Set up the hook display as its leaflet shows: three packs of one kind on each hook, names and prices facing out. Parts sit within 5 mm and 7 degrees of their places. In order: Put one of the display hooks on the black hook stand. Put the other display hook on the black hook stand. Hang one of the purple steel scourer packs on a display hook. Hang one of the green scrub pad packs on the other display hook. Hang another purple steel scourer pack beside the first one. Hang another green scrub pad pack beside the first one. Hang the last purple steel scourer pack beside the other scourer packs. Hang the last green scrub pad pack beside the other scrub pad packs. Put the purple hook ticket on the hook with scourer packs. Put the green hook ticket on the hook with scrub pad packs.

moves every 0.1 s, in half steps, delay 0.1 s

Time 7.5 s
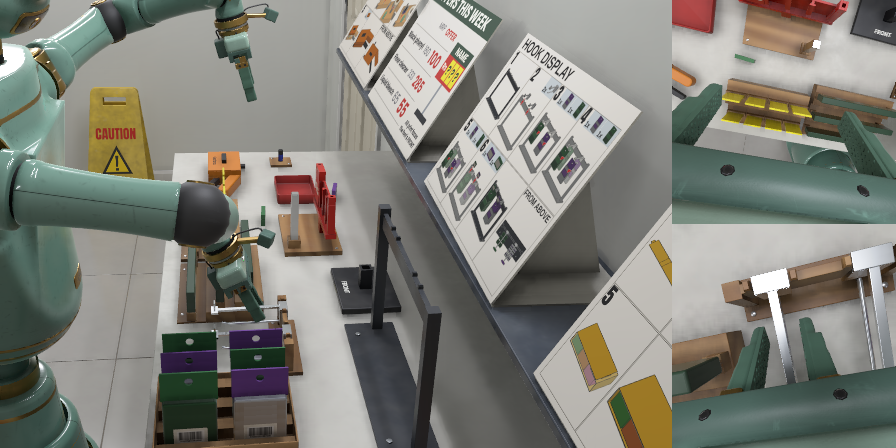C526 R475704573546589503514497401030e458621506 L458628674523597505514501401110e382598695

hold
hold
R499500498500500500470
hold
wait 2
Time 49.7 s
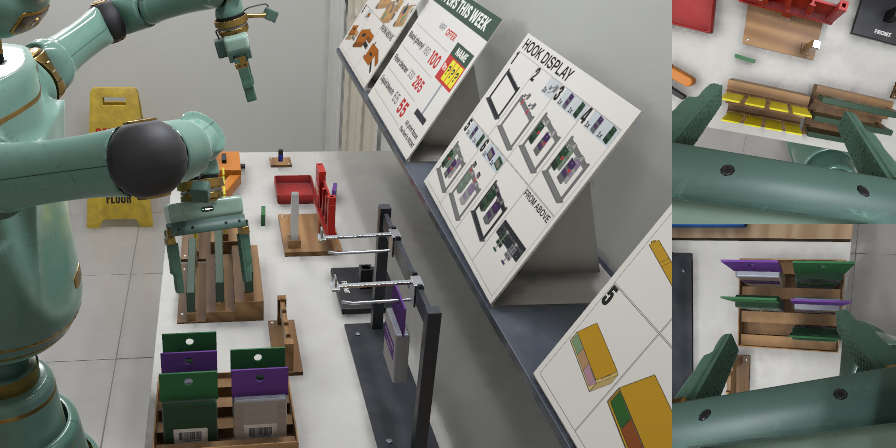C526 R458662520512589457406497467093e452592473 L458628674523597505514501401110e382598695

R462546501500526500500
R470542501500520500500
R479540501500512500500
R487540500500506500500
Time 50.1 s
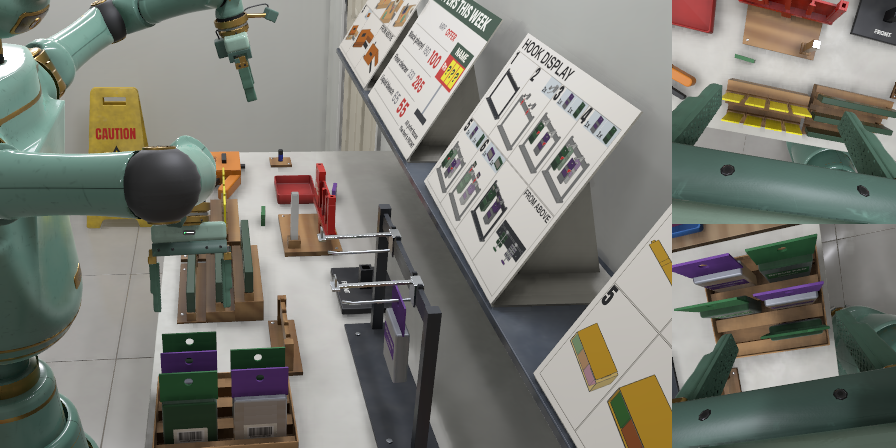C526 R451672521504589455401497484093e454600476 L458628674523597505514501401110e382598695

R496538500
R500536500
R500536500e503534501
R500534500e502530499
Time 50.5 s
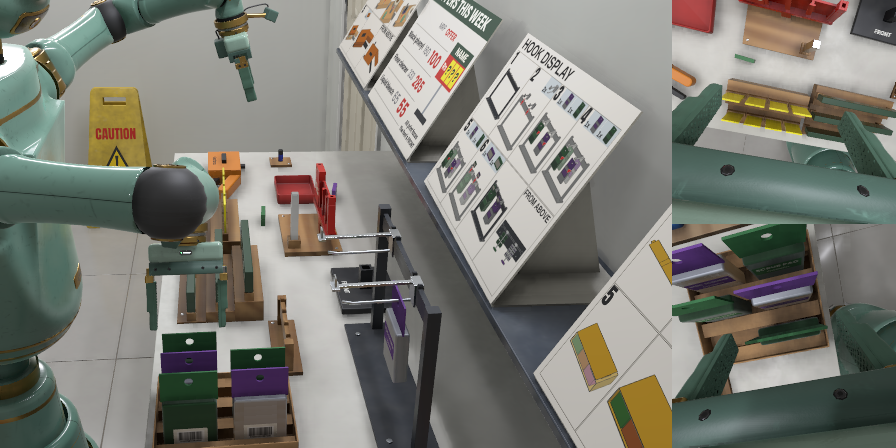C526 R450681521504589455401497485093e455606477 L458628674523597505514501401110e382598695

R500530500
R498522501
R498514501
R498508501
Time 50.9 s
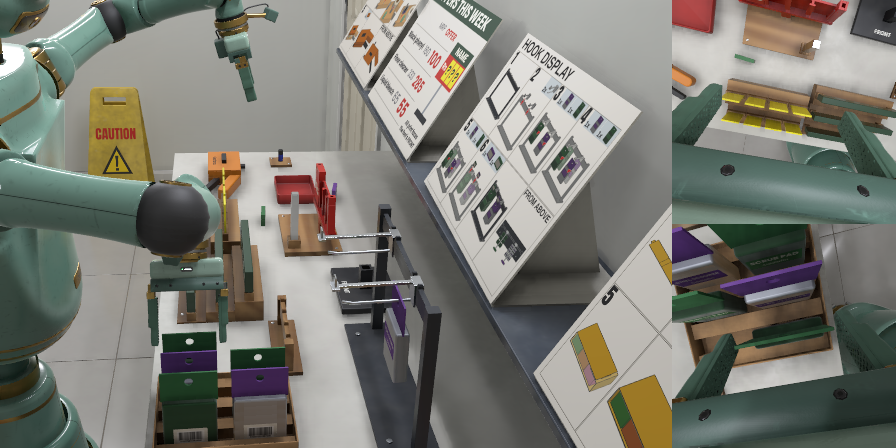C526 R450686521504589455401497485093e456610477 L458628674523597505514501401110e382597695

hold
hold
hold
R499498498500502500496
hold
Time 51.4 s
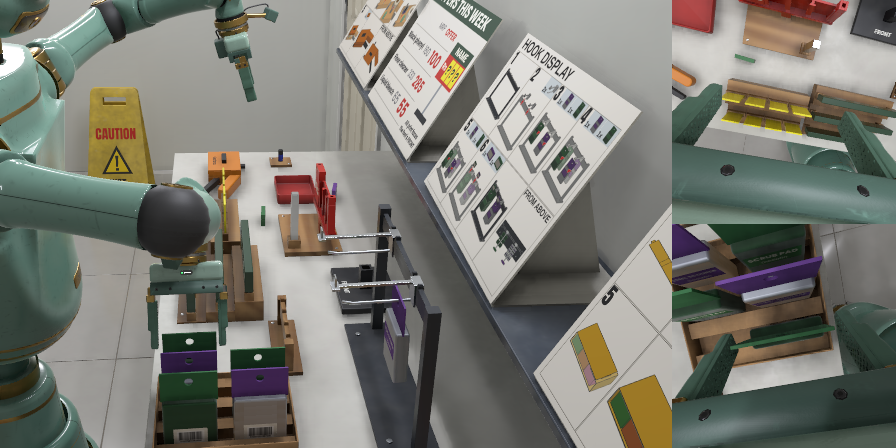C526 R450687521504589455401497485093e456610477 L458628674523597505514501401110e382597695

R500500500500500500496
R500500500
R500498500500500500496
hold
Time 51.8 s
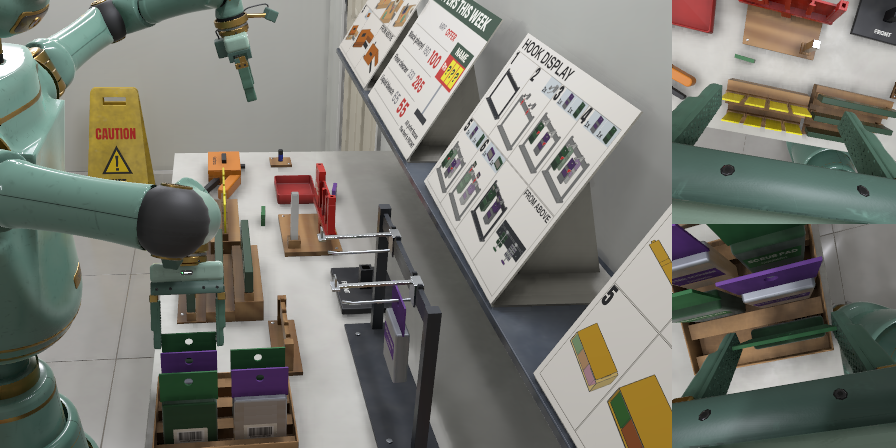C526 R450687521503589455401497486083e456610477 L458628674523597505514501401110e382597695

R499500498500500500496
hold
R498500501500500500496
hold
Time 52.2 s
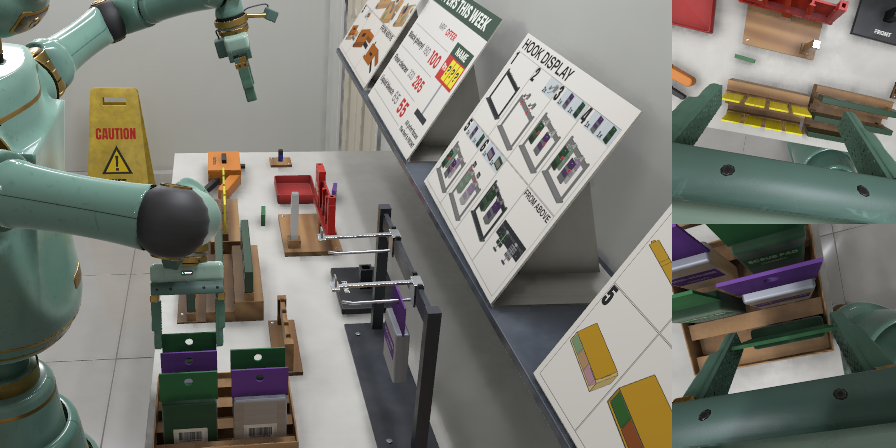C526 R450687521503589455401496486083e456610477 L458628674523597505514501401110e382597695

hold
hold
R499494498
R501486497
R500478500
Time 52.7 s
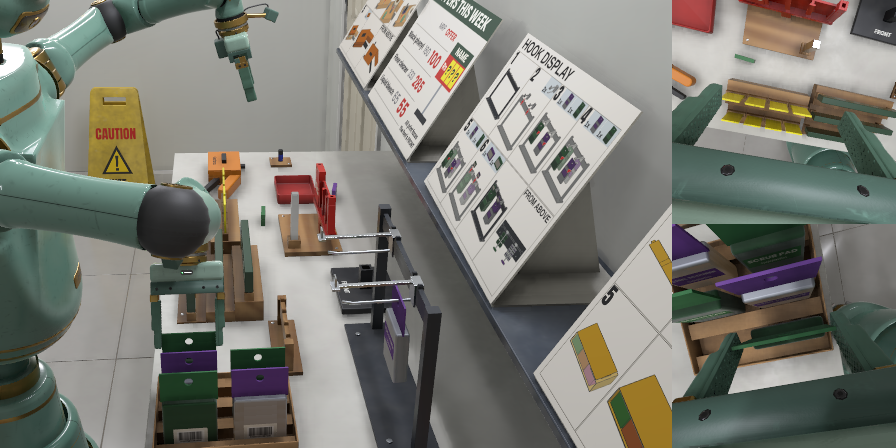C526 R450686521503589455401496486083e455609477 L458628674523597505514501401110e382597695

R498472501
R498466501
R500462500
R501462504
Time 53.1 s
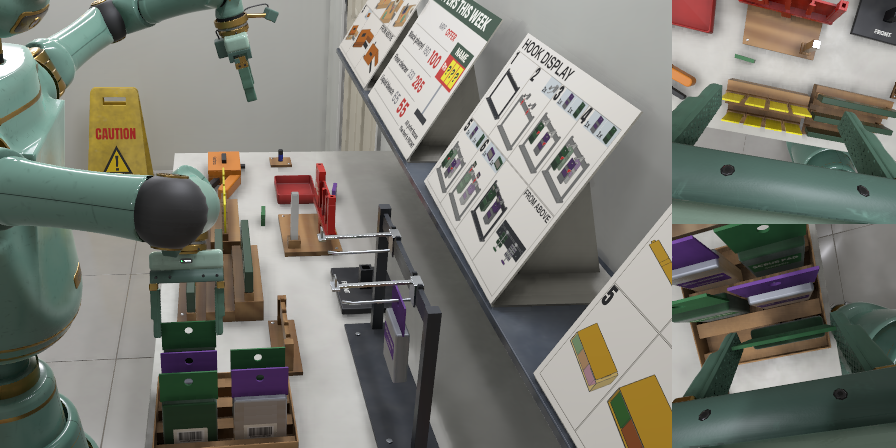C526 R450680521503589455401497485083e455604476 L458628674523597505514501401110e382597695

R503460507
R504458511500498500500
R503458514
R505460513500496500500
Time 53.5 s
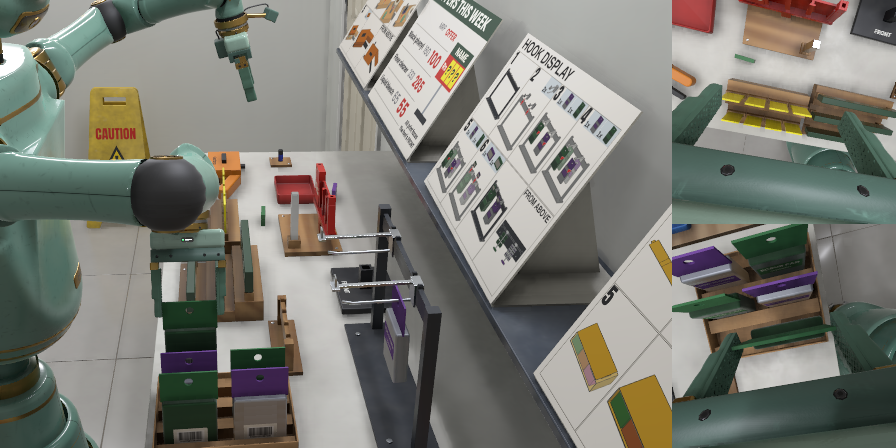C526 R451671523504589456401497485083e455598477 L458628674523597505514501401110e382597695

R508462514500494500500
R513472518500486500500
R520482525500476500500
R524490529500470500500
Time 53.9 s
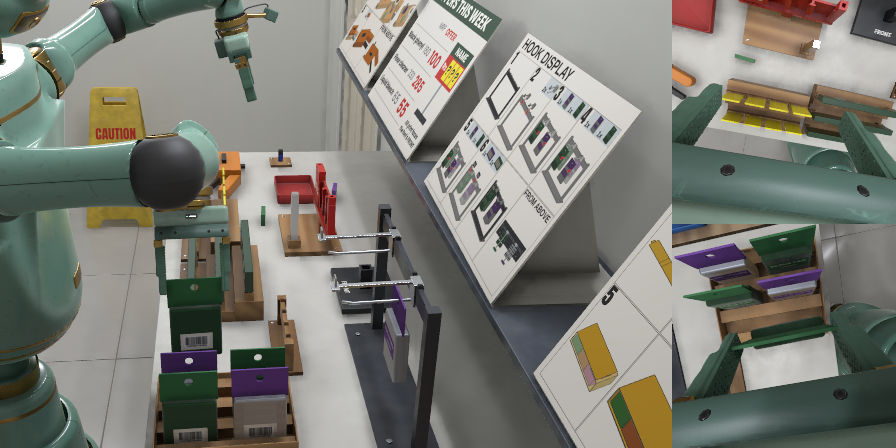C526 R454664527507590456403496477083e455593481 L458628674523597505514502401110e382597695

R527494531500468500500
R528496530500466500500
R529494532502464499500
R529494532502464499500e501494515
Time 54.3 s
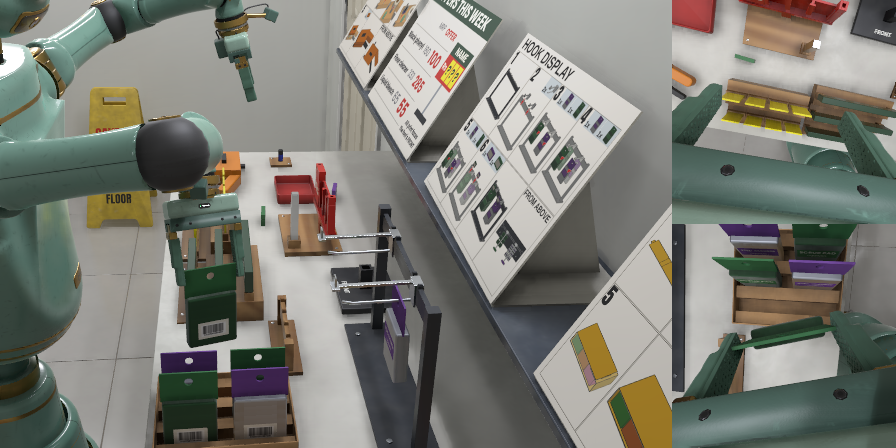C526 R460663533518589459412496453083e455590486 L458628674523597505514502401110e382597695

R528496530499464498500e502496516
R528496530499464498500e501496515
R527494532502464499500
R528496530502466499500
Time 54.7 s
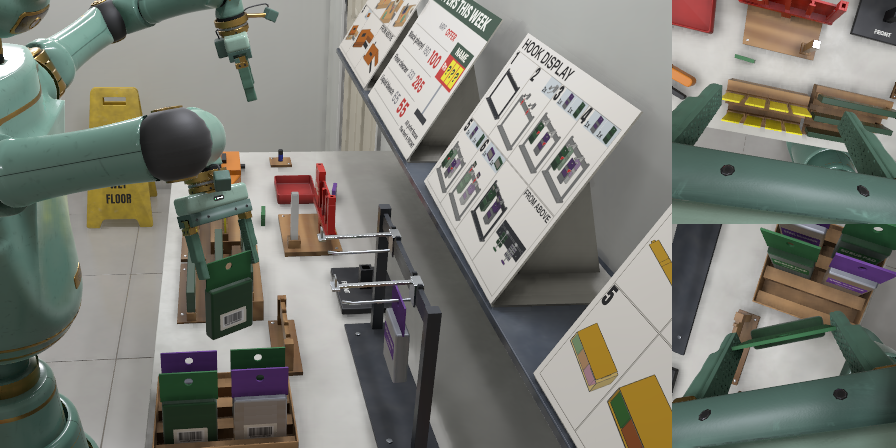C526 R466662540528589465428496431083e455589489 L458628674523597505514501401110e382598695

R529498525500466500500
R529500521500464500500
R530500518502464499500
R532500516502466499500
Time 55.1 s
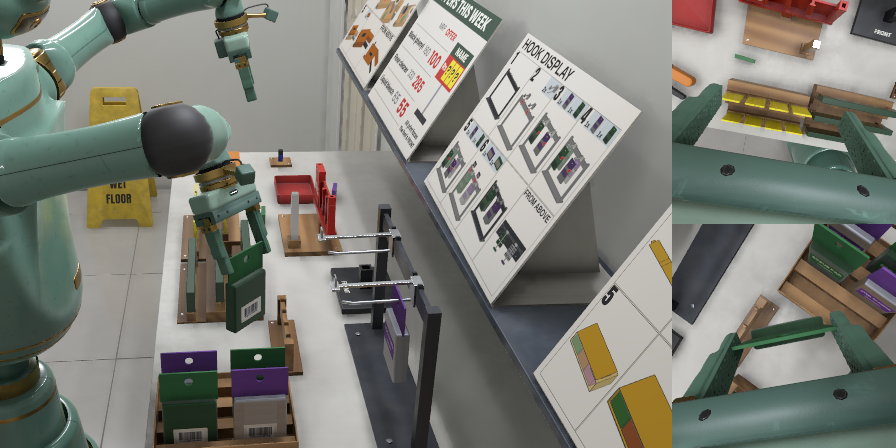C526 R473662546537589474449496414083e455588489 L458628674523597505514501401110e382598695

R534502515500466500500
R534502515500466500500
R534502515500466500500
R534500515502466499500
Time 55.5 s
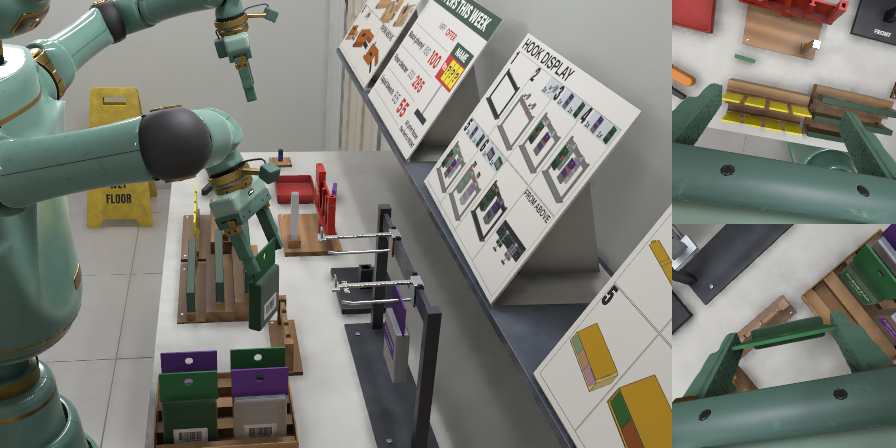C526 R481663549542590485473496404083e455589487 L458628674523597505514501401110e382598695

R532500516502464499500
R529500515500466500500
R529500515500468500500
R531500514502472499500
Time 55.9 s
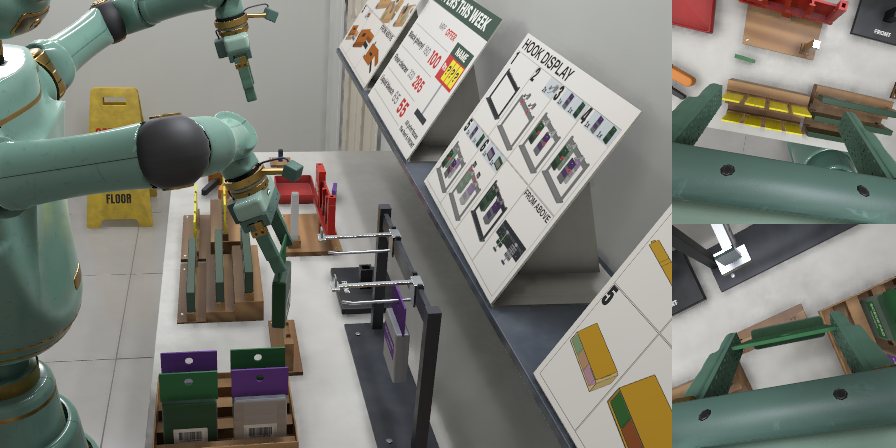C526 R488663552544590496499496400083e455591485 L458628674523597505514501401110e382598695

R532500511502476499500
R535500508499486498500
R536500506499494498500
R536500506
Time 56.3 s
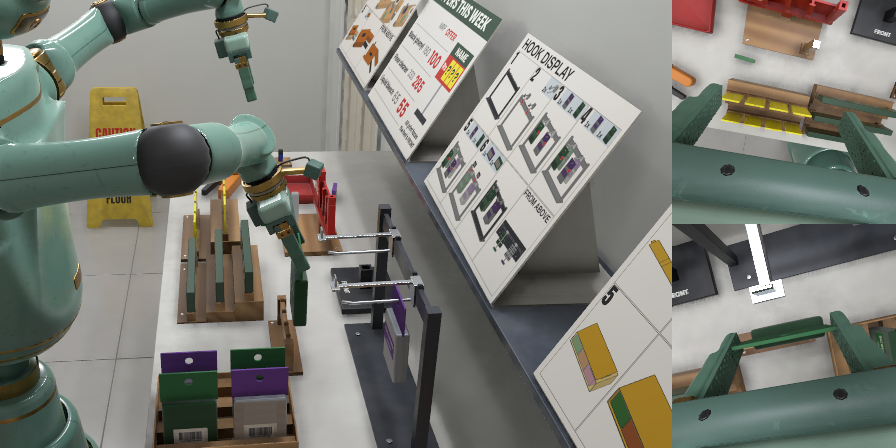C526 R496663555544590503513496401083e456593485 L458628674523597505514501401110e382598695

R534498504
R525498503
R517498504
R510498503
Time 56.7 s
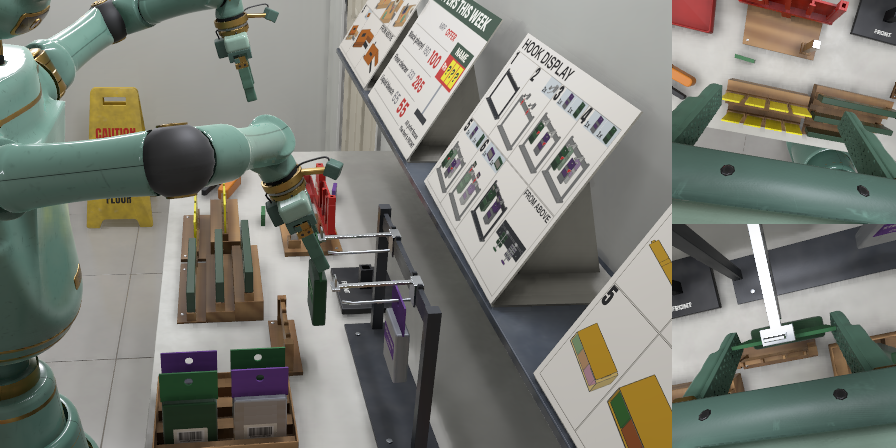C526 R502663556544590503514496401083e456594487 L458628674523597505514501401110e382598695

hold
hold
hold
R502498499
R504500500
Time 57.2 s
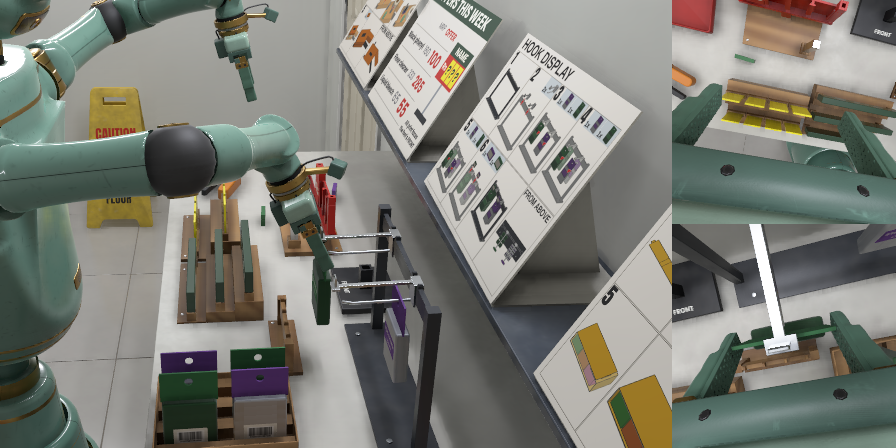C526 R503663556545589503514496401083e456594487 L458628674523597505514501401110e382598695

R506500500
R509502501
R511502500
R511502502
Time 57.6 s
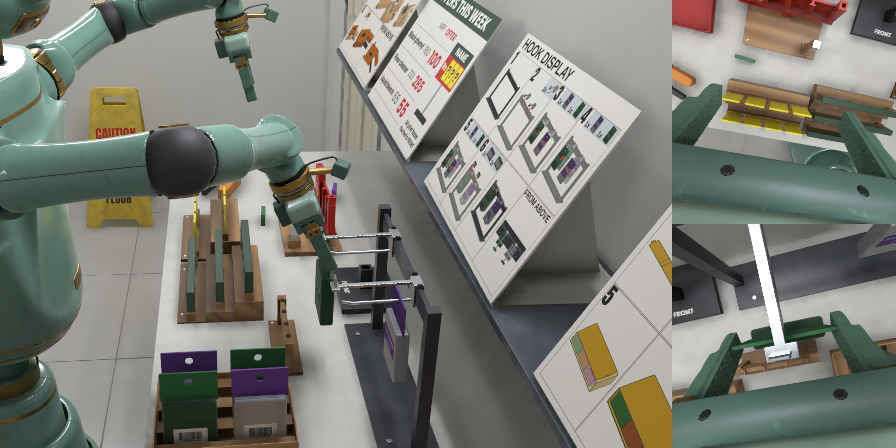C526 R505664556545589503514496401083e457595488 L458628674523597505514501401110e382598695

R511502502
R511502502500498500500
R513502501
R516500503
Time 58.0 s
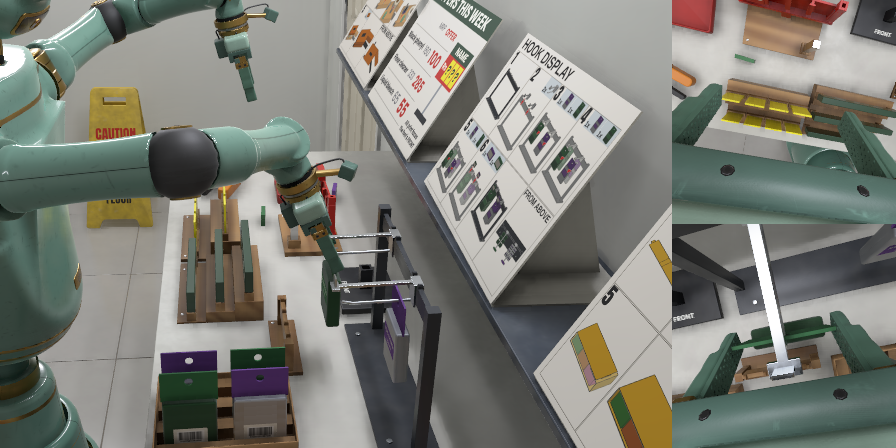C526 R508664557544590503514496401083e457596490 L458628674523597505514501401110e382598695

R522498502
R527498503
R529498502
R527498505
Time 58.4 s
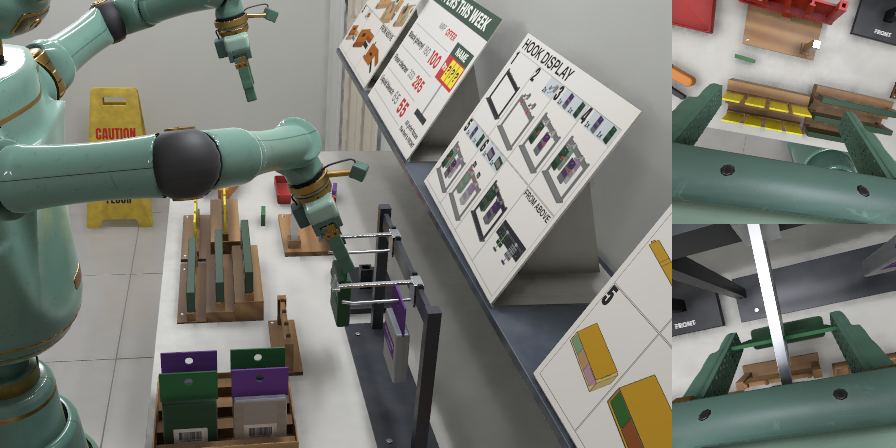C526 R513664557544590503514496401083e458597492 L458628674523597505514501401110e382598695

R530496506
R530496506
R530496506
R529496504
